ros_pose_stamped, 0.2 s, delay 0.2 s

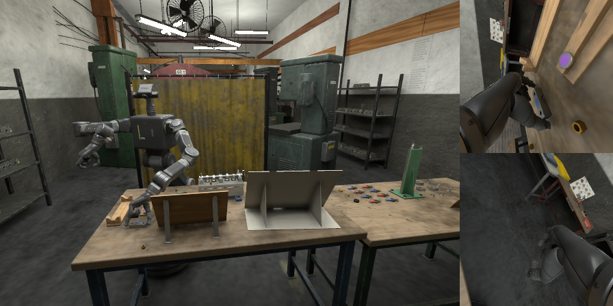R 532 -46 202, -5 -10 -99, 90 -43 0, 18, tips 17 24 107, 17 70 108, 6 43 74, -10 40 66, -22 39 60. L 673 367 20, 52 21 -83, -37 93 0, 60, tips 15 5 124, 15 -98 126, 6 -43 74, -10 -40 66, -21 -39 59. Base. Camera 1398 1050 590, -92 -29 -26, -30 95 -1
right_pose: {position: {x: 0.5322, y: -0.0456, z: 0.2022}, orientation: {x: 0.844, y: 0.533, z: -0.047, w: 0.027}}
right_gripper: {position: 0.0177}
right_thumb: {thumb_x: 0.0167, thumb_y: 0.0240, thumb_z: 0.1068}
right_index: {index_x: 0.0170, index_y: 0.0700, index_z: 0.1077}
right_middle: {middle_x: 0.0065, middle_y: 0.0434, middle_z: 0.0740}
right_ring: {ring_x: -0.0097, ring_y: 0.0404, ring_z: 0.0660}
right_little: {little_x: -0.0217, little_y: 0.0392, little_z: 0.0599}
left_pose: {position: {x: 0.6730, y: 0.3667, z: 0.0202}, orientation: {x: -0.182, y: 0.939, z: 0.055, w: 0.287}}
left_gripper: {position: 0.0603}
left_thumb: {thumb_x: 0.0148, thumb_y: 0.0046, thumb_z: 0.1244}
left_index: {index_x: 0.0152, index_y: -0.0981, index_z: 0.1258}
left_middle: {middle_x: 0.0065, middle_y: -0.0433, middle_z: 0.0741}
left_ring: {ring_x: -0.0099, ring_y: -0.0404, ring_z: 0.0658}
left_little: {little_x: -0.0211, little_y: -0.0393, little_z: 0.0595}
base: {forward: 0.0000, left: 0.0000, turn_left: 0.000}

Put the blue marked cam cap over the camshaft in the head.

right_pose: {position: {x: 0.5321, y: -0.0456, z: 0.2023}, orientation: {x: 0.844, y: 0.533, z: -0.046, w: 0.027}}
right_thumb: {thumb_x: 0.0166, thumb_y: 0.0241, thumb_z: 0.1068}
right_index: {index_x: 0.0169, index_y: 0.0700, index_z: 0.1076}
right_middle: {middle_x: 0.0065, middle_y: 0.0438, middle_z: 0.0734}
right_ring: {ring_x: -0.0097, ring_y: 0.0399, ring_z: 0.0653}
right_little: {little_x: -0.0214, little_y: 0.0384, little_z: 0.0592}
left_pose: {position: {x: 0.6729, y: 0.3666, z: 0.0203}, orientation: {x: -0.182, y: 0.939, z: 0.055, w: 0.287}}
left_gripper: {position: 0.0492}
left_thumb: {thumb_x: 0.0150, thumb_y: -0.0044, thumb_z: 0.1245}
left_index: {index_x: 0.0152, index_y: -0.0914, index_z: 0.1259}
left_middle: {middle_x: 0.0066, middle_y: -0.0434, middle_z: 0.0737}
left_ring: {ring_x: -0.0099, ring_y: -0.0404, ring_z: 0.0659}
left_little: {little_x: -0.0216, little_y: -0.0395, little_z: 0.0592}
base: {forward: 0.0000, left: -0.0001, turn_left: 0.000}
